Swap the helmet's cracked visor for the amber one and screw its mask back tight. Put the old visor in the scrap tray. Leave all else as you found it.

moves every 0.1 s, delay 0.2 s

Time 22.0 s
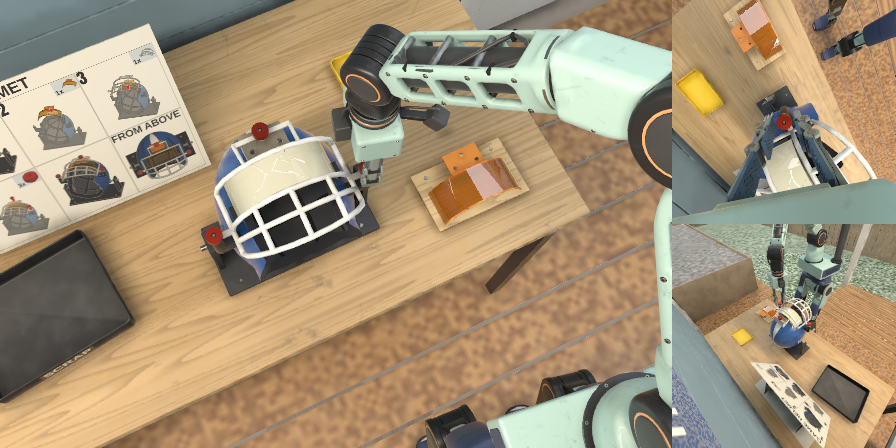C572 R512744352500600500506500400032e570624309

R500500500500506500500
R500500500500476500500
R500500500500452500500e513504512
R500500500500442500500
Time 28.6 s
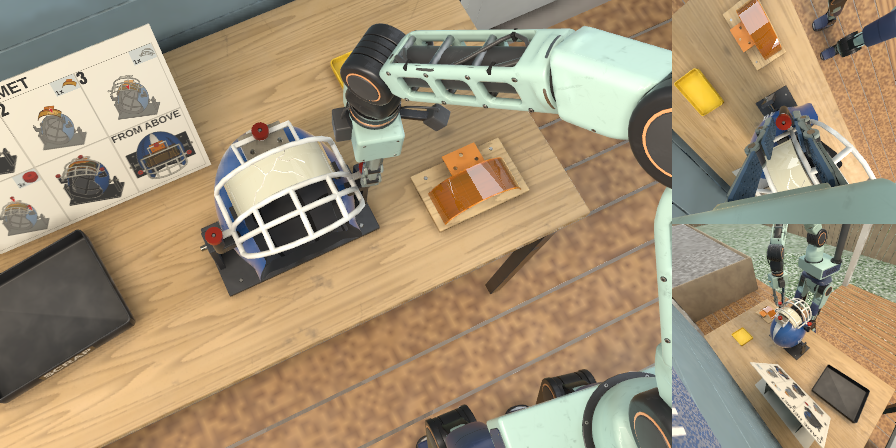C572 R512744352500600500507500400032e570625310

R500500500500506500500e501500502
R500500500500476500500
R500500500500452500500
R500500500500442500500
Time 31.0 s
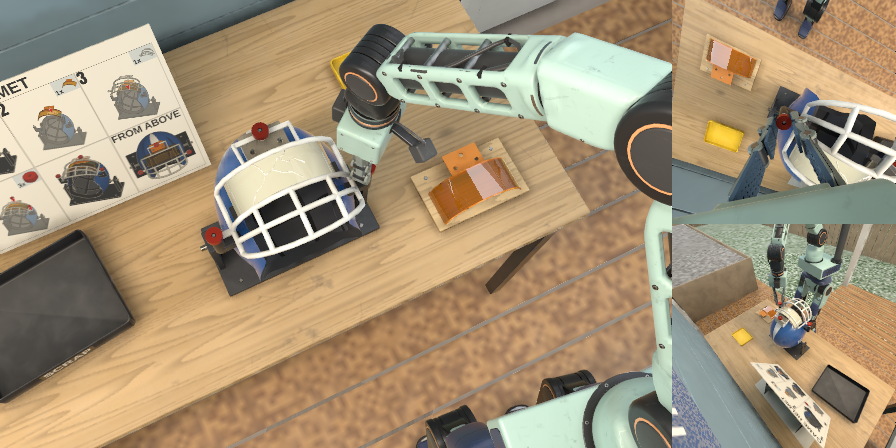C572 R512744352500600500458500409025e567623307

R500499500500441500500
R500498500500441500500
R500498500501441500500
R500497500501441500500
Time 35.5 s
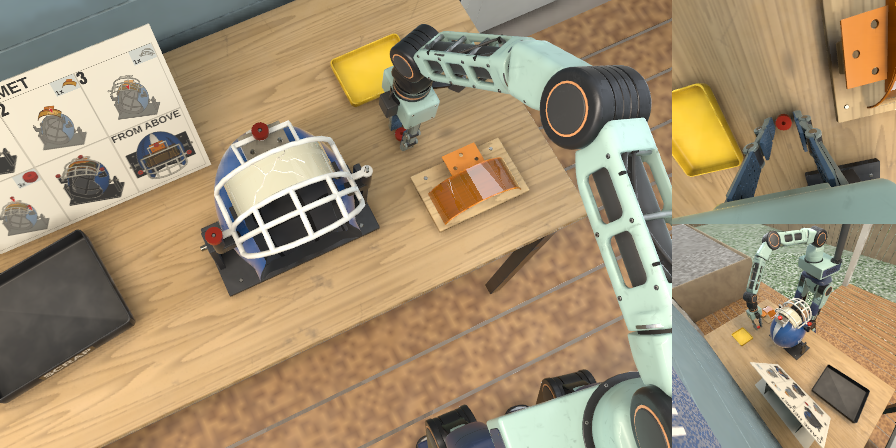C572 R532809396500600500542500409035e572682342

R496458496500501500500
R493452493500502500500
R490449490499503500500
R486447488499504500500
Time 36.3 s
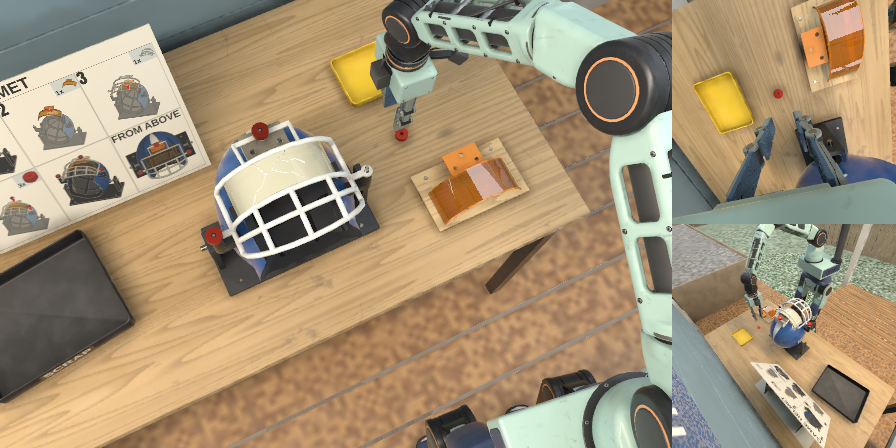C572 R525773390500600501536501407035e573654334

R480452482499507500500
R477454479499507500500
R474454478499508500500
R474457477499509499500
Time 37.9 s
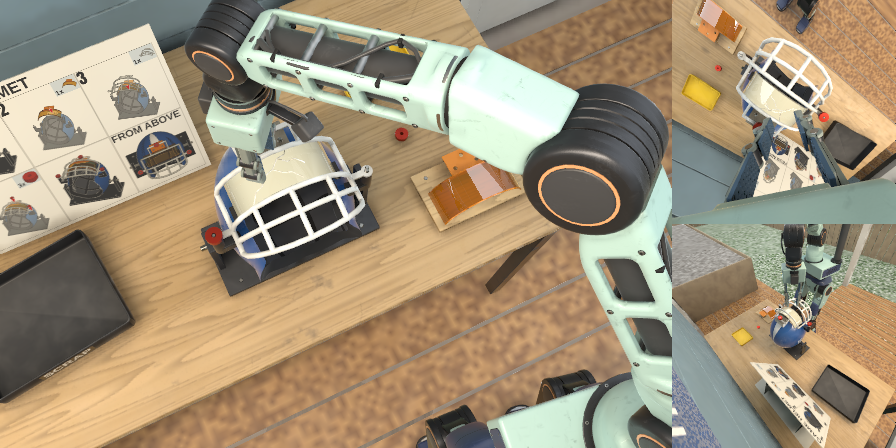C572 R473719343501600500474500403038e548631304

R474527471500509500500
R481521480500506500500
R488514488500503501500
R495507495
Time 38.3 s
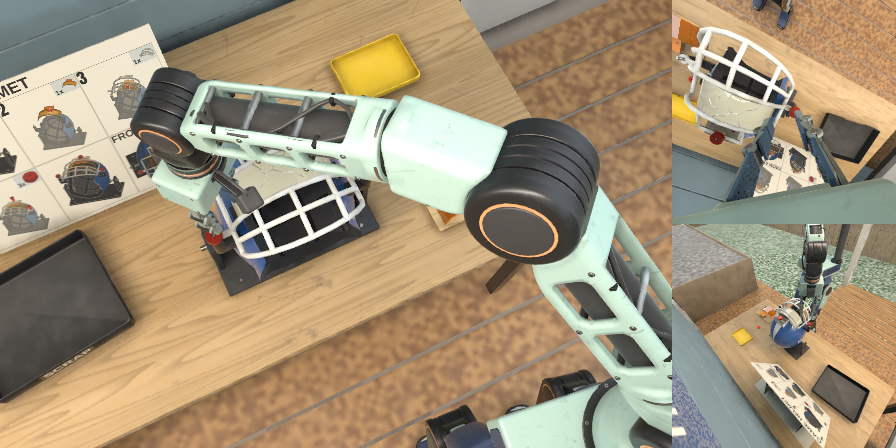C572 R459730329501600500458501409038e537637299

hold
hold
hold
hold
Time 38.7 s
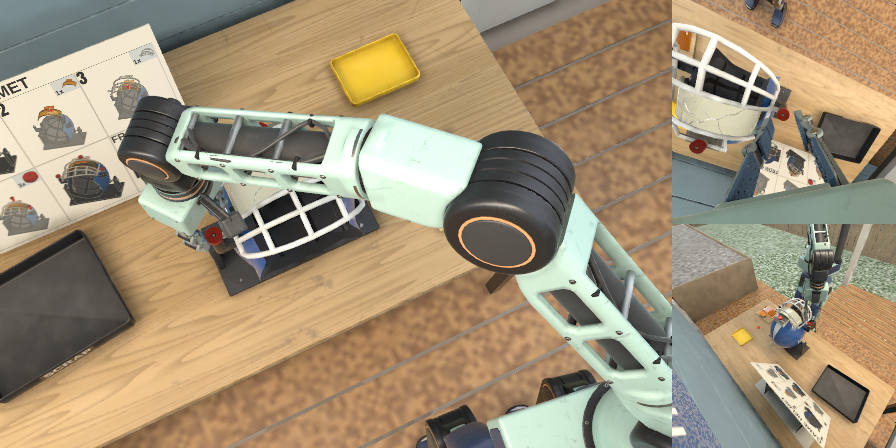C572 R456734326500600500456500410038e535639298

R500507500500500500497
R500515501500500500495
R500520502
R500520502
R500517501
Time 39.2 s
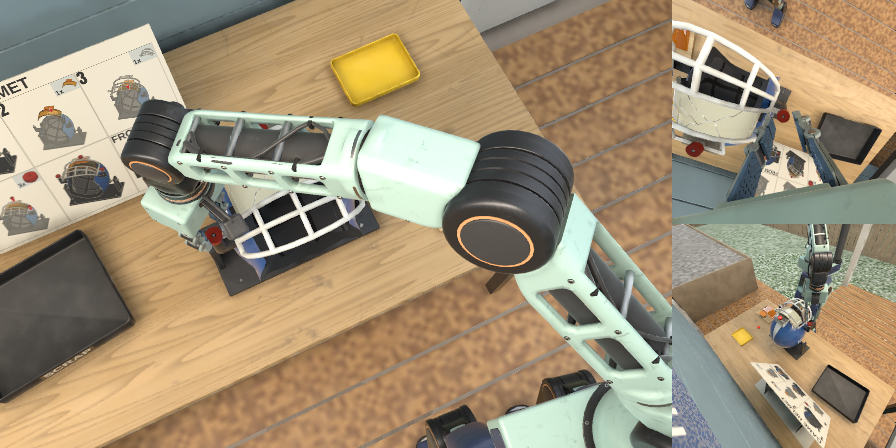C572 R456738326500600500456500410033e534641299

R500512500
R500506500
Re501502504
hold
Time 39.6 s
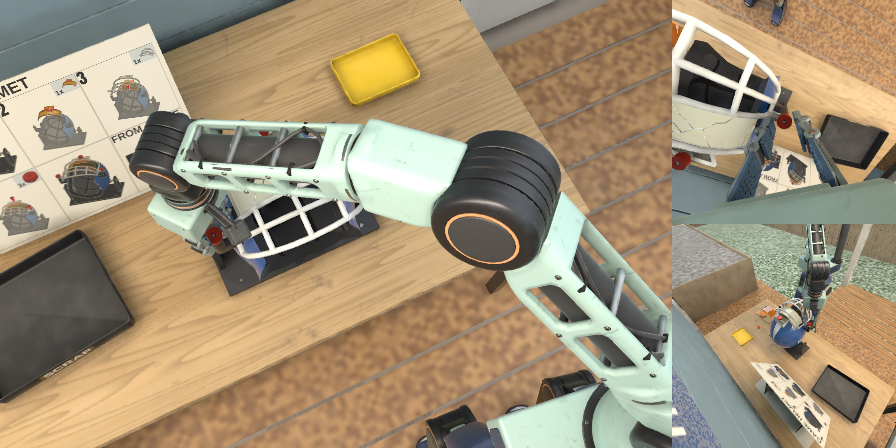C572 R456744327500600500456500410033e533643300

R500500500500501500467
hold
hold
hold
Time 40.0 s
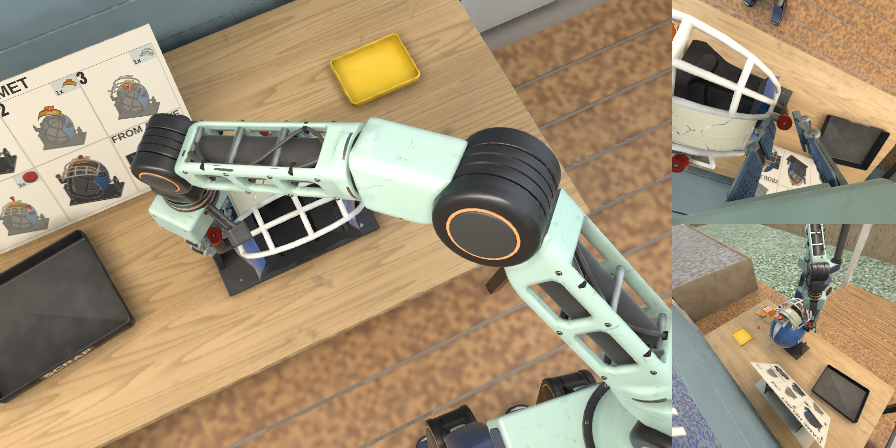C572 R456745327500600500455500411030e533643301

hold
hold
hold
hold
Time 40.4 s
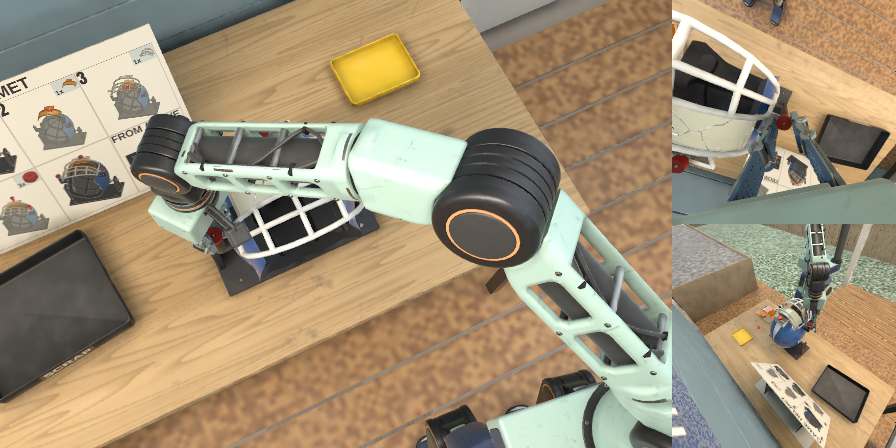C572 R456745326500600500455500411024e533643301

R500500500500475500500
R500500500500450500500
R500500500500441500500
R500499500500440500500
R500499500500440500500
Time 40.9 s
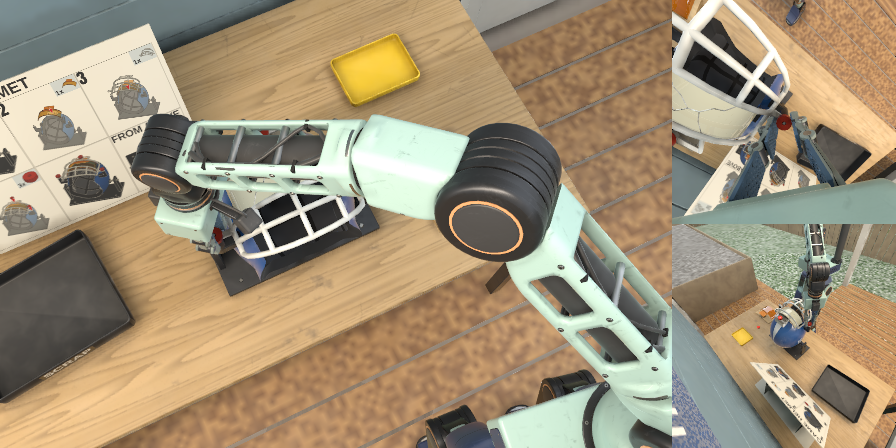C572 R456745327500600500490500401024e534644303

R500499500500440501500
R500499500500441501500
R500499500501445500510
R500499500501467500507
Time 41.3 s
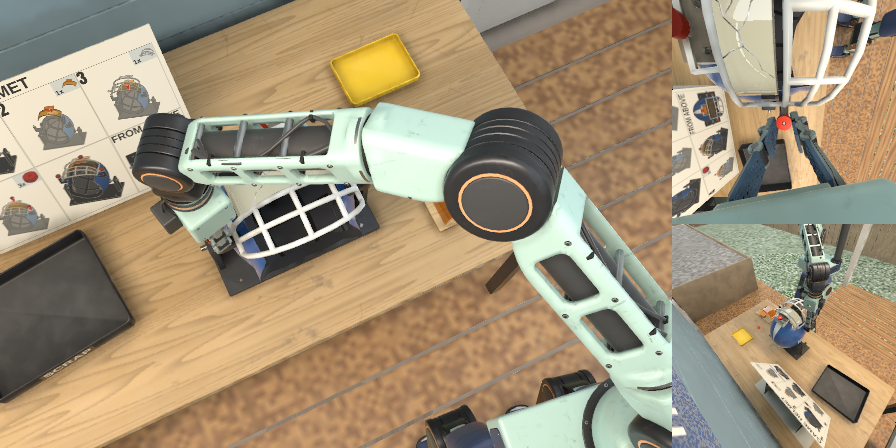C572 R456745327500600500572500430024e536646308

R500499500500494501500
R501501499499524501500
R500501500499547500500e497495493
R499500500500557500500
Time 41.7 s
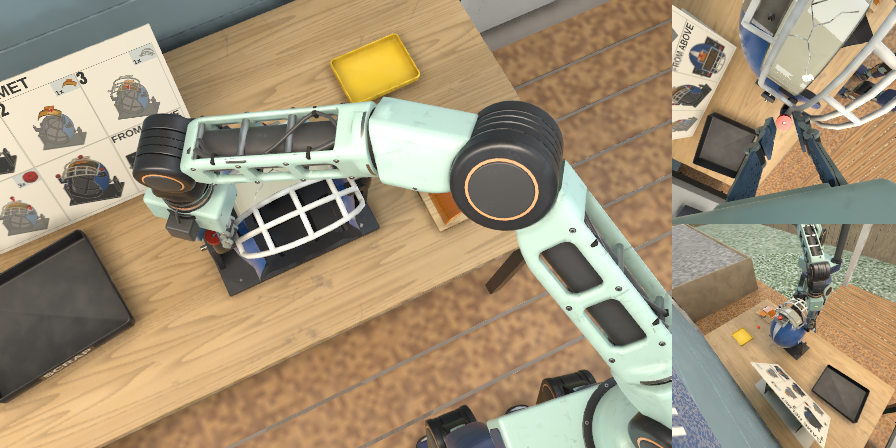C572 R456744327500600500596500473031e537648311

R500500500500560500500
R501500499499559500500
R500499500499559500500
R499500500500558499500
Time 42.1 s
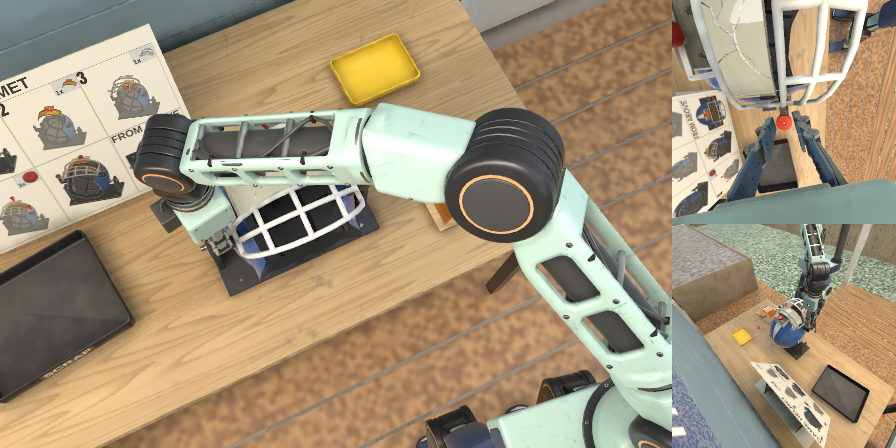C572 R456745327500600500549500413031e536645306

R499500500500554499468e495498490
R500500500500533500500
R501500501500507500500
R501500500500476500500
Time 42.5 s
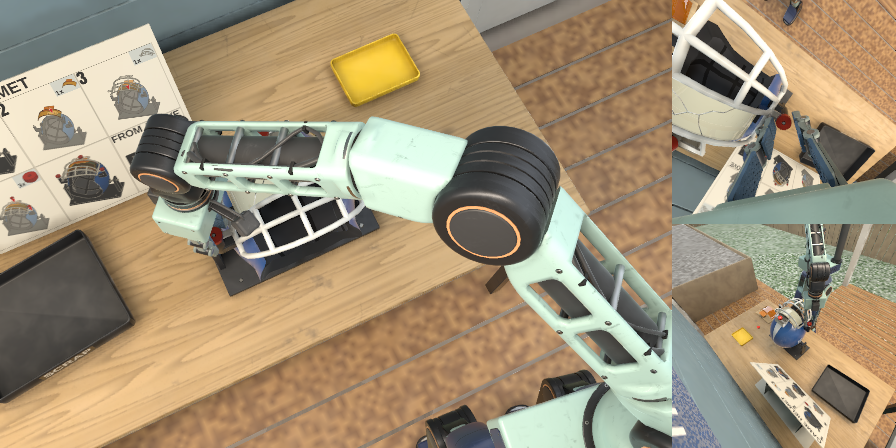C572 R455745326500600500465500406029e533643301

R501500500500452500500
R501500500500442500500
R501500500500440500500
R501500500500441500500
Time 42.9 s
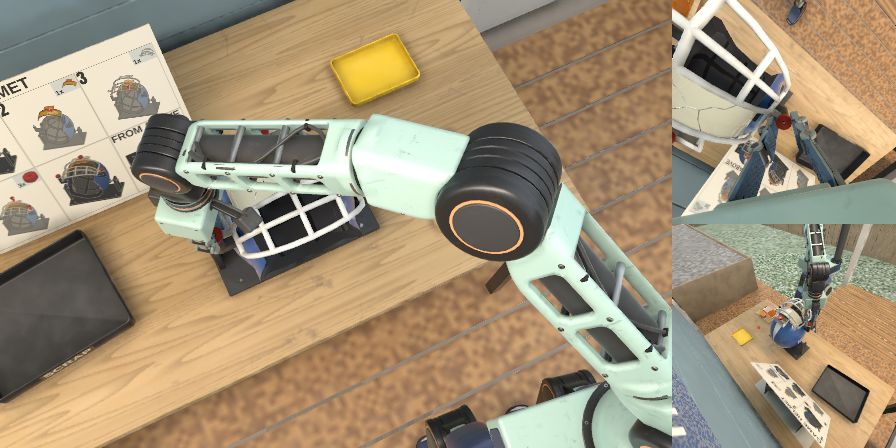C572 R455745327500600500491500400024e534644303

R501500500501441500500
R501500500501441500500
R501499500501445500510
R500499500500467501507
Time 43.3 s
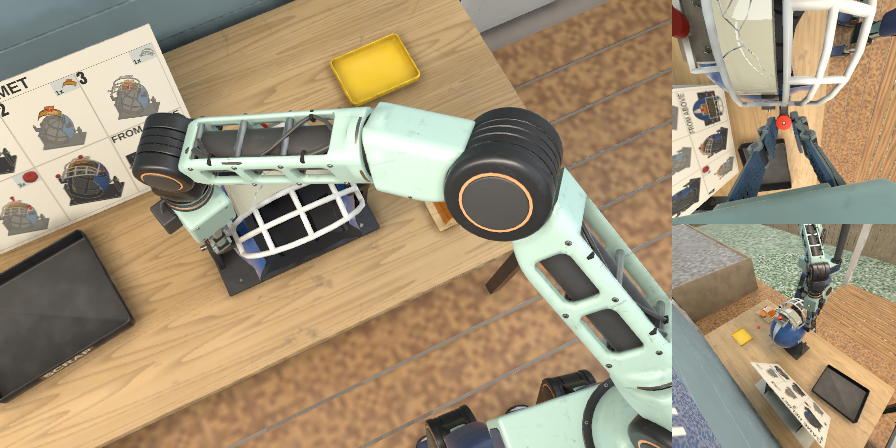C572 R455745326500600500572500430024e536646308

R500500500500493501500
R500500500500524500500
R500500500500548500500e497495493
R499499500500558500500
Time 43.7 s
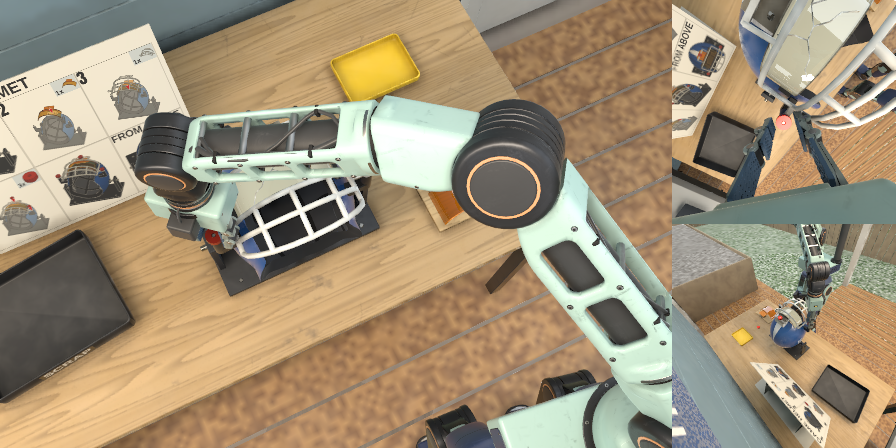C572 R456745327500600500596500473035e538648311

R500500500499559500500
R500500500499560500500
R500500500500559500500
R500500500500559500500
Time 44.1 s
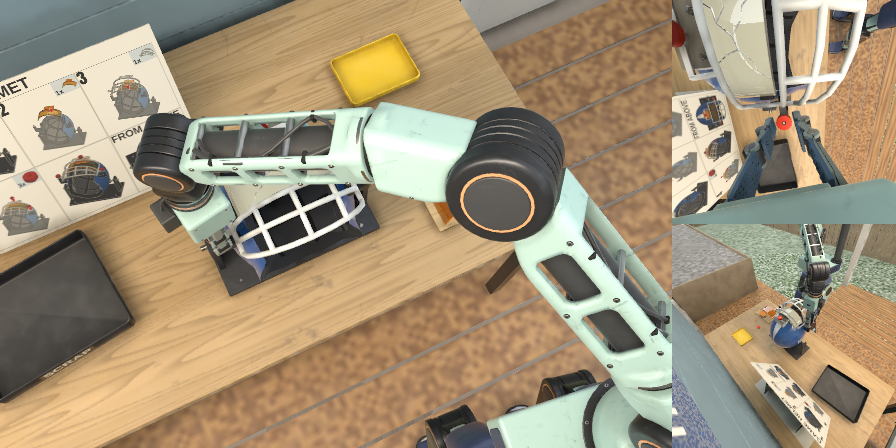C572 R456745327500600500549500413031e536645307

R500500500500554500468
R500500500500533500500
R500500500500506500500
R500500500500476500500
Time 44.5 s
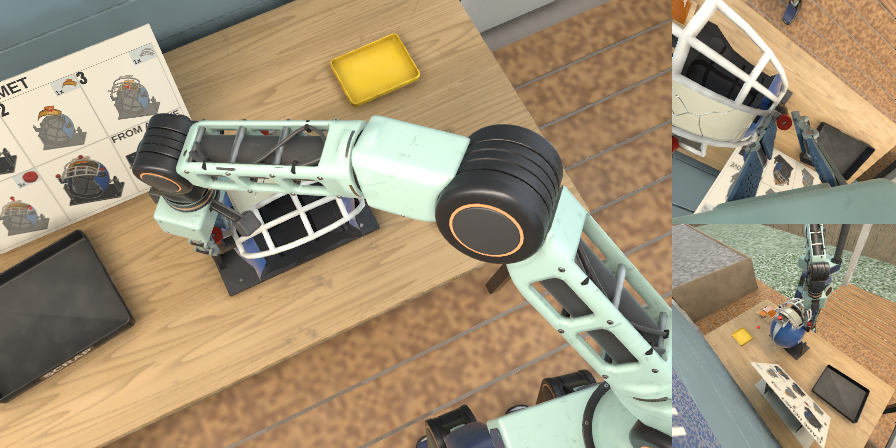C572 R456745326500600500460500409025e533642300

R500500500500453500500
R500500500500443500500
R500500500500441500500
R500500500501441500500
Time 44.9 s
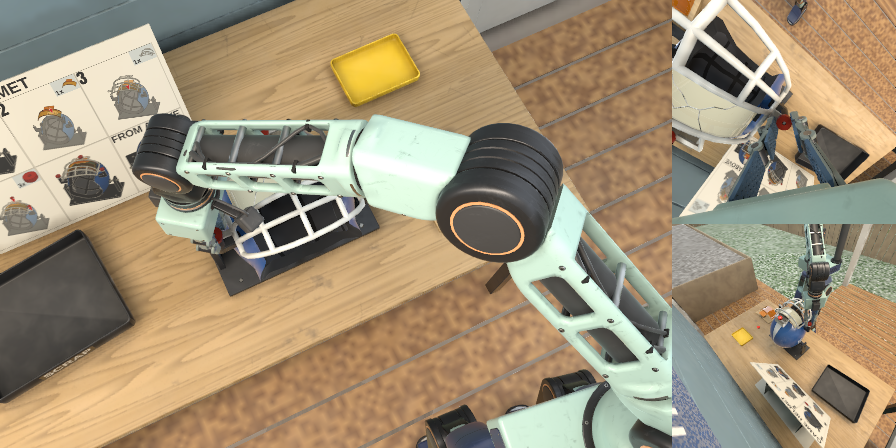C572 R456745327500600500492500400024e534643303

R500500500501441500500e506508514
R500500500500441500500
R500500500500445501510
R500500499500467501507
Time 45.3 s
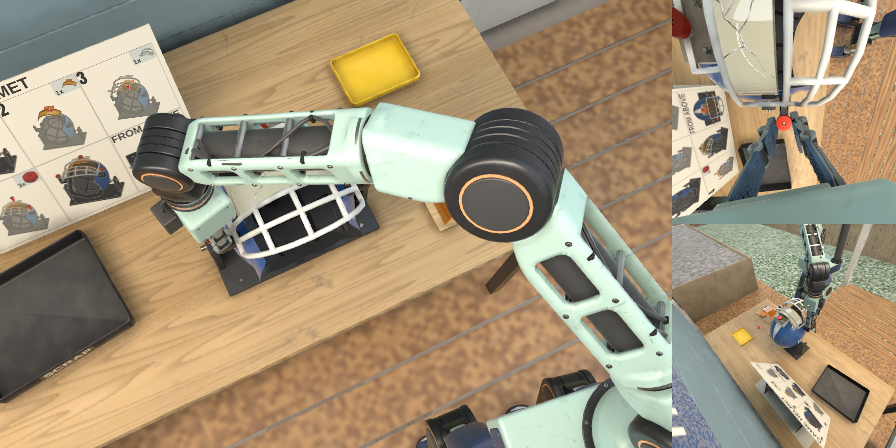C572 R456745327500600500572500431024e536647308

R500500499500493500500
R500500500500524500500
R500500500500548500500
R500500500499557500500
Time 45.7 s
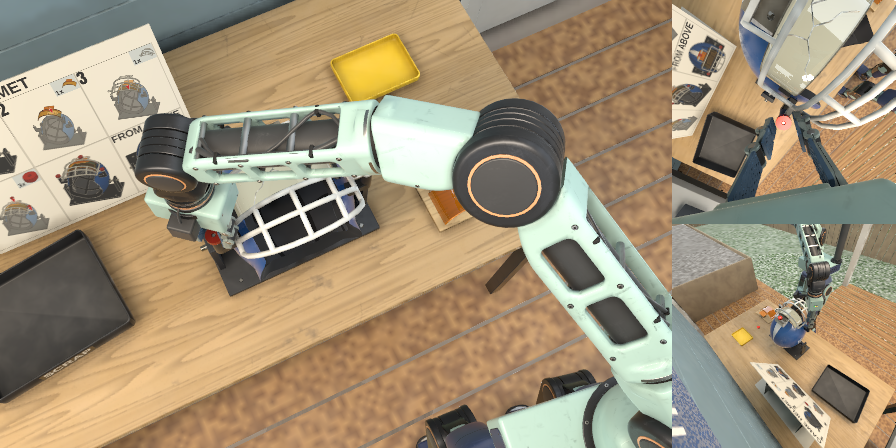C572 R456745326500600500596500473031e538648311

R500500500499559500500
R500500501500559500500
R500499500500560500500
R500500499500559500500e495496490
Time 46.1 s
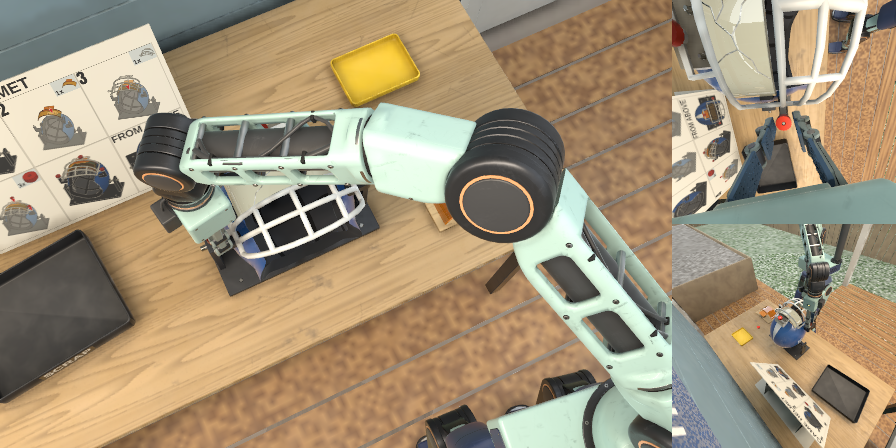C572 R456745327500600500549500413031e536645306

R500500500500555500468
R500500500499534500500
R500499500500506500500
R500500500500476500500
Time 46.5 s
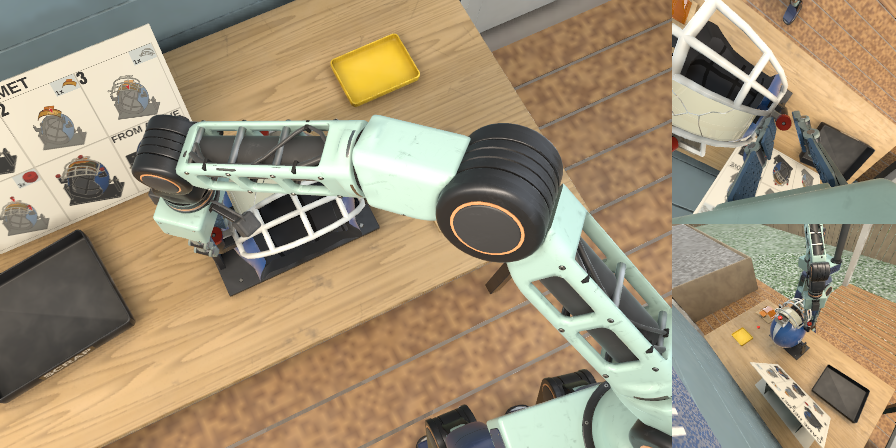C572 R456745327500600501465500406030e533643301

R500500500500452500500
R500500500500442500500
R500500500500441500500
R500500500501441500500
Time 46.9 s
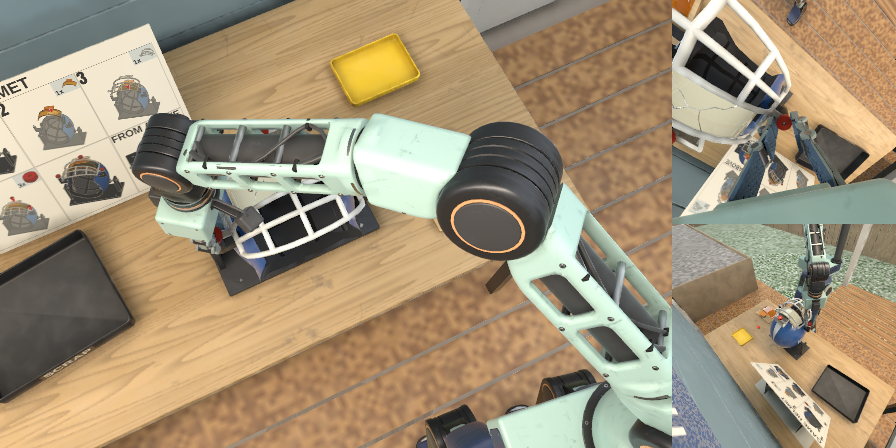C572 R456745327500600500492500400024e534644303

R500500500501441500500
R500500500500441500500
R500500500500445501500
R500500499500465501500
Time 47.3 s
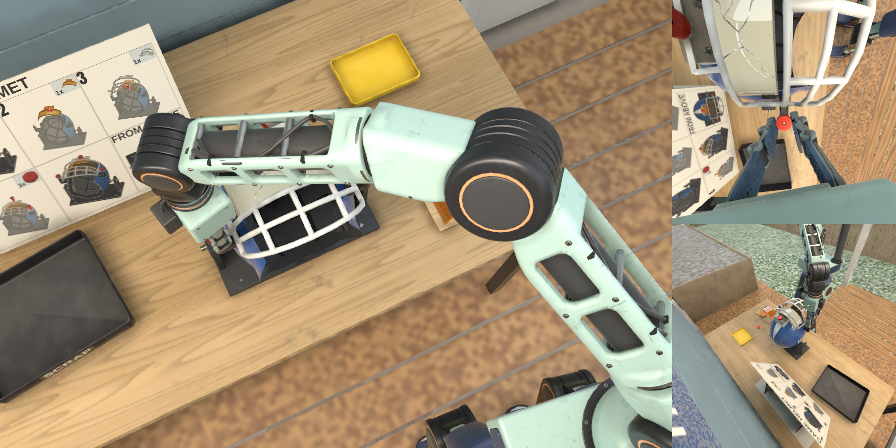C572 R456745327501600500579500439024e537647309

hold
hold
hold
R500500500500501500510
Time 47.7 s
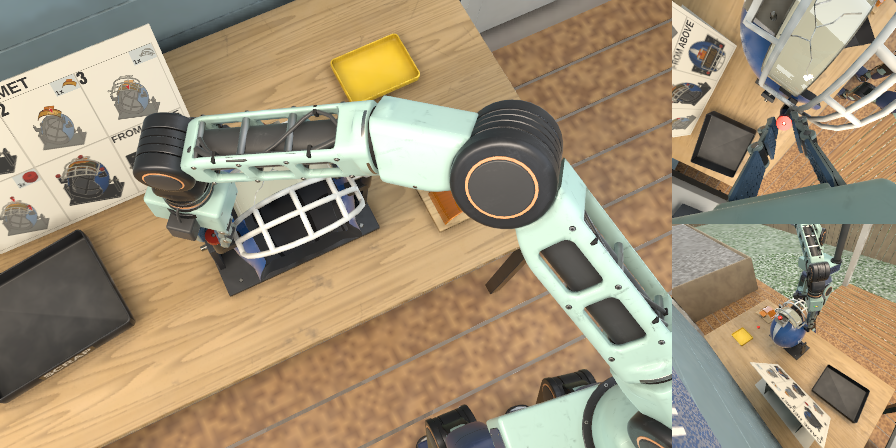C572 R456745327500600500597500476024e537648311

R500499499500506500507
R500500499500526501500
R500500500500547500500
R500500501500557500500e496494491
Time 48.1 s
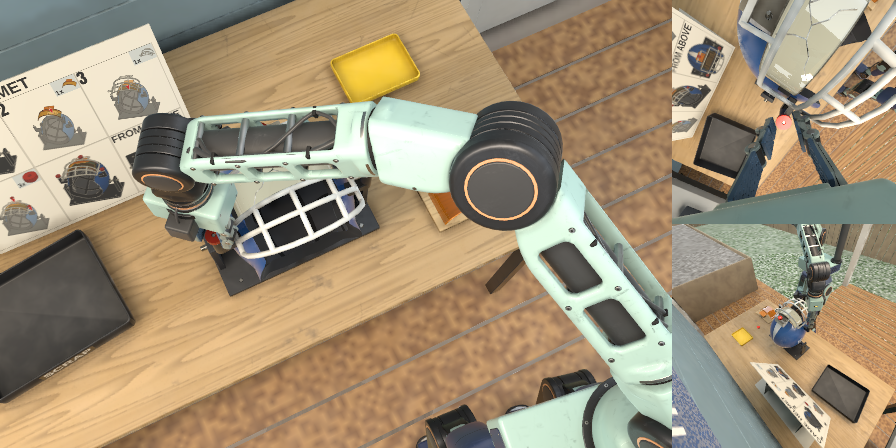C572 R455744326500600500595500468032e537648311

R500500500500560500500
R501500500499560500500
R499499500500559500500
R499500500500559500500
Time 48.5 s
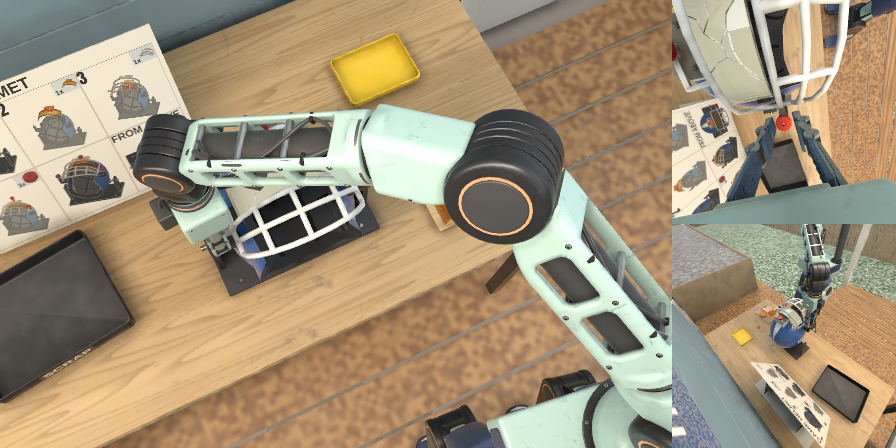C572 R456745326500600500539500408032e536645307

R500500500500554500468
R500499501500534500500
R500500500500507500500
R500501500500476500500
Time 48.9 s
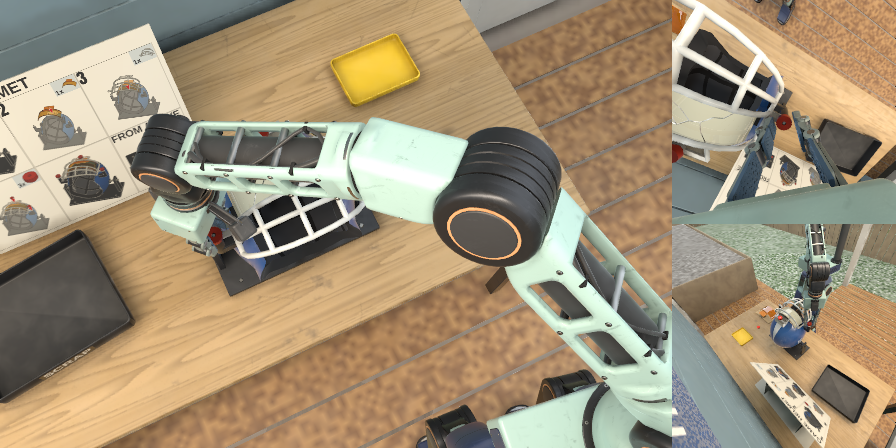C572 R456744326500600500459500409029e533643301

R500501500500452500500
R501501500500442500500
R500500500500440500500
R500500500500441500500e507508515
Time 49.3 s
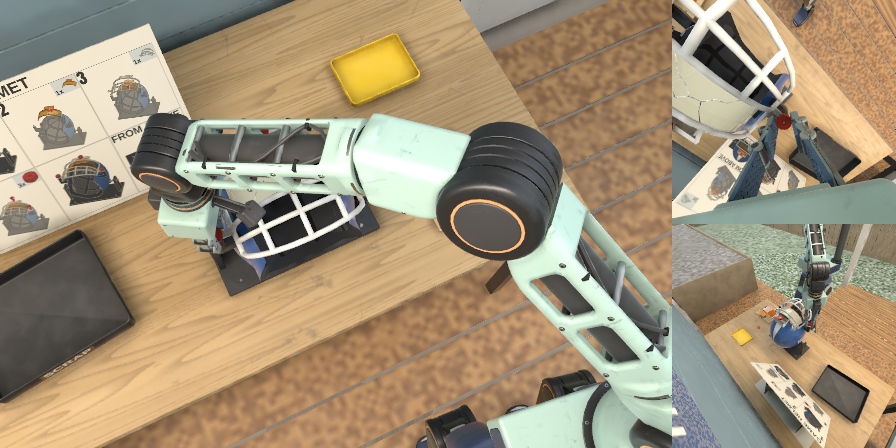C572 R455744327500600500502500400024e534643302

R500500500500441500500
R500500500500441500500
R500500500500445500510
R500500500500467501507
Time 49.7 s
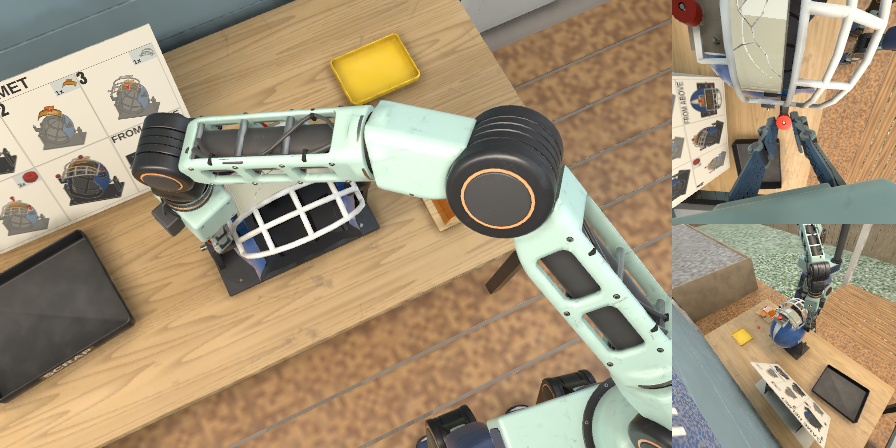C572 R455744326500600500579500439024e536647308

R500500500500494501500
R501500500500524500500
R500500500500547500500
R499500500500558500500
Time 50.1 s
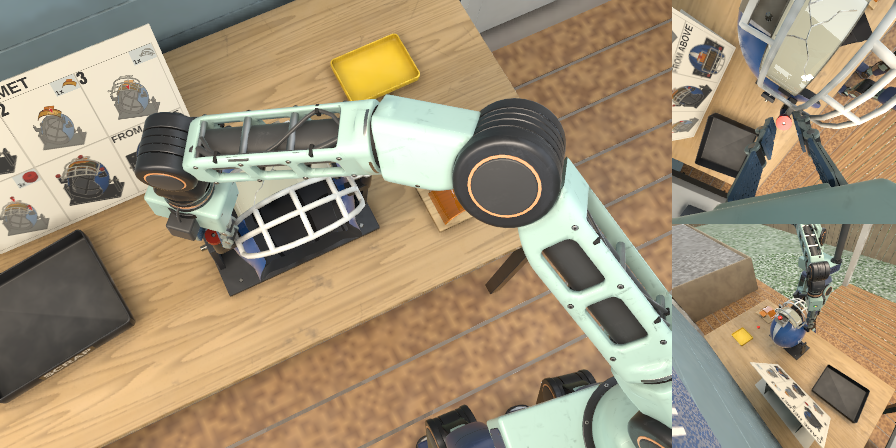C572 R456744327500600500595500469031e538648311

R500500499499559500500
R500500500499559500500e496496491
R500500501500559500500
R500500500500559499500
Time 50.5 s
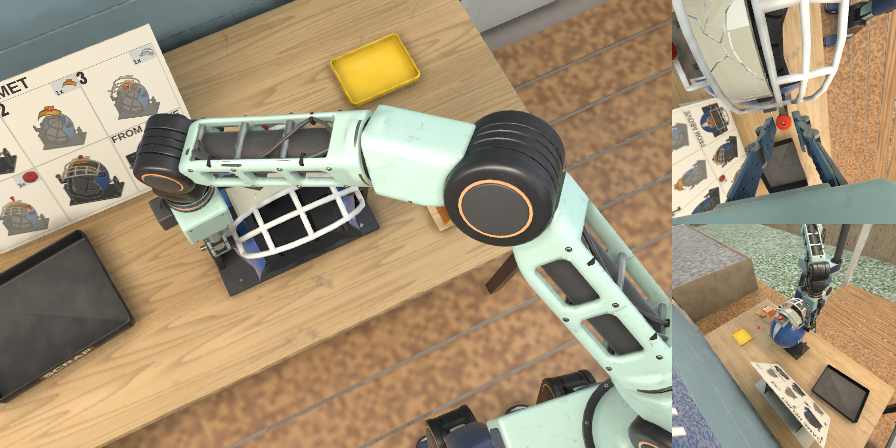C572 R456744326500600500539500408031e536645306

R500500499499555500468
R500500500500534500500
R500500500500507500500
R500500500500476500500
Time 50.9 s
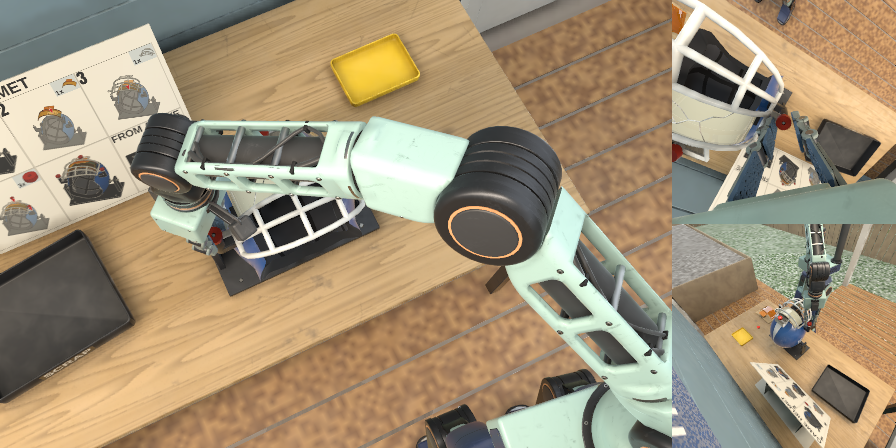C572 R456744327500600500460500409025e533643301

R500500500500453500500
R500500500500442500500
R500500500500441500500
R500500500500441500500
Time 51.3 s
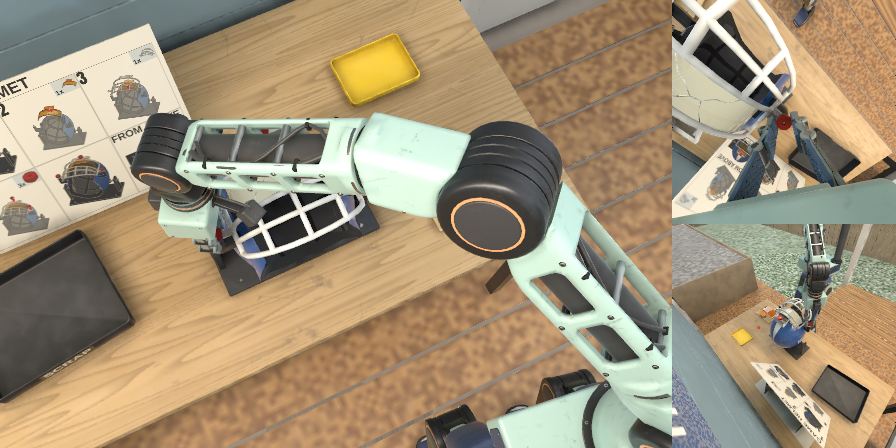C572 R455744327500600500502500400024e534644303

R500500500500441500500
R500500500500441501500
R500500500500445501510e507507514
R500500500500466501507
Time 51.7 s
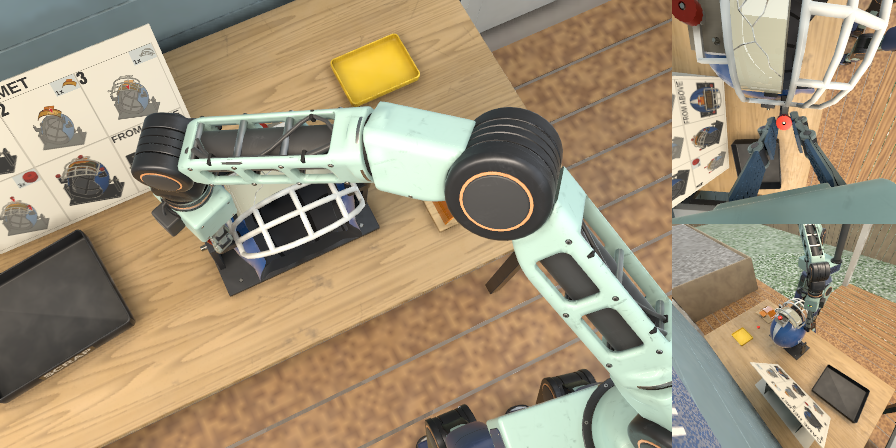C572 R455744327501600500579500439024e536647308

R500500500500494501500
R500500499500524500500
R500500499500548500500
R500500500500558500500
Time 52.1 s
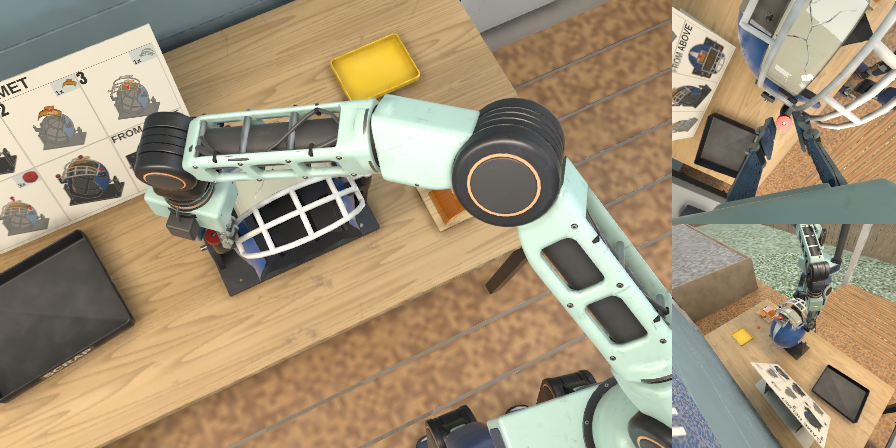C572 R456744327500600500595500469031e538648311

R500499500500559500500
R500500501500559500500
R500500500499559500500
R500500500499559500500e496496490
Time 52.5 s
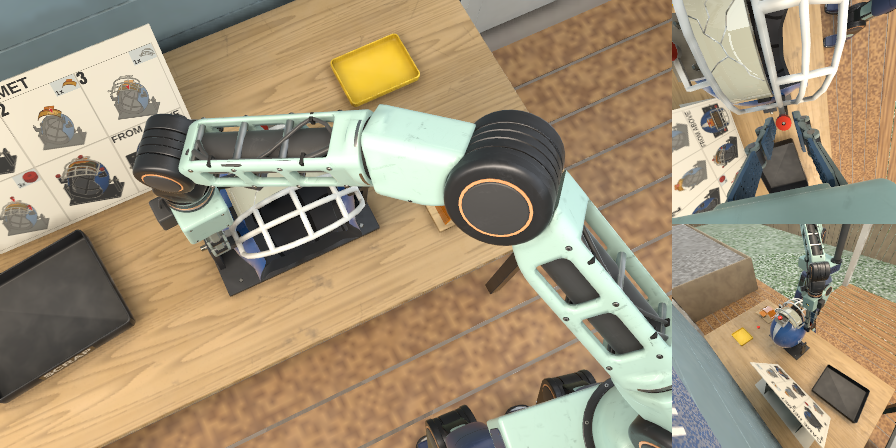C572 R456744326500600500539500408031e536645306

R500499500500555500468
R500500500500533500500
R500500500500506500500
R500500500500476500500
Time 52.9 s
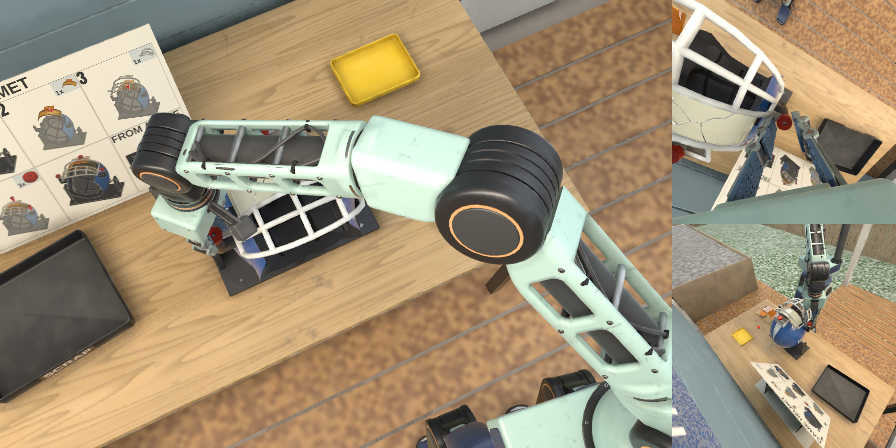C572 R456744326500600500459500409026e534643301

R500500500500452500500
R500500500500442500500
R500500500500441500500
R500500500501441500500
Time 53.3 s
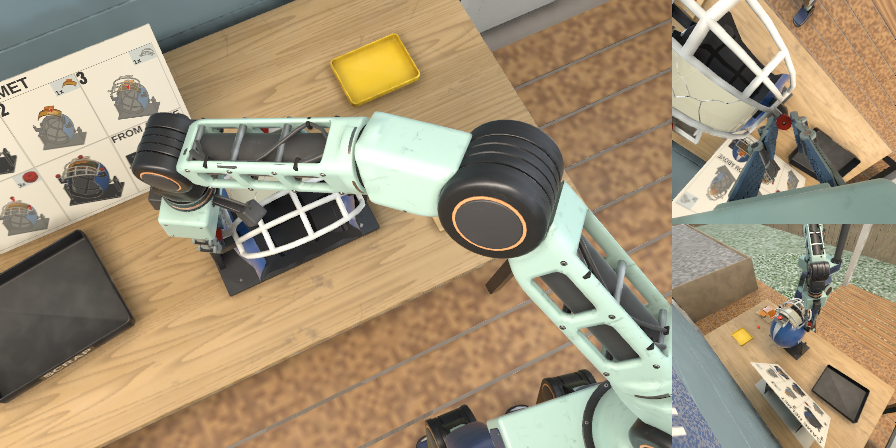C572 R456744327500600500502500400024e534643303

R500500500501441500500
R500500500500441500500
R500500500500445501510e506508514
R500500500500467501508
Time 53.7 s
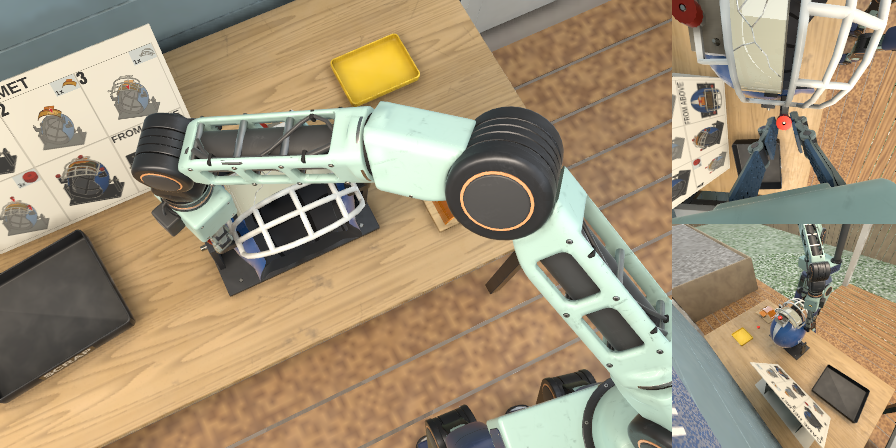C572 R456744327501600500579500439024e536646308

R500500500500493500500
R500500500500524500500
R500500500500548500500
R500500500500558500500
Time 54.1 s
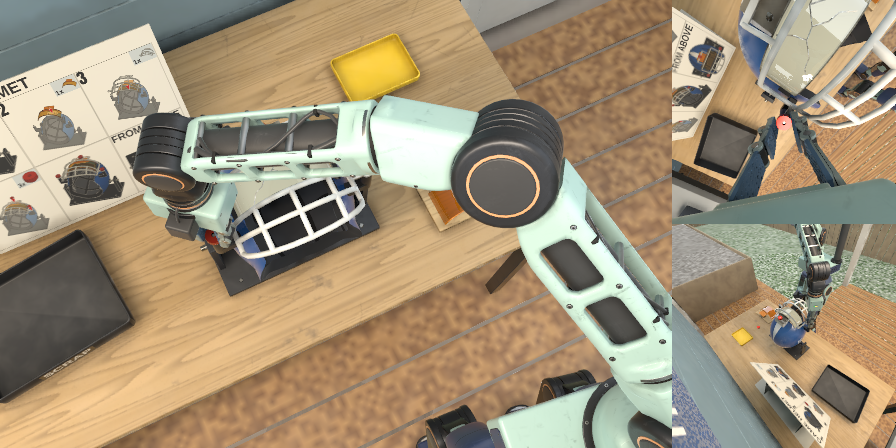C572 R456744327500600500595500469024e537649311

R500500500500559500500
R501500500499558500500
R500500500499559500500
R500500500500559500500
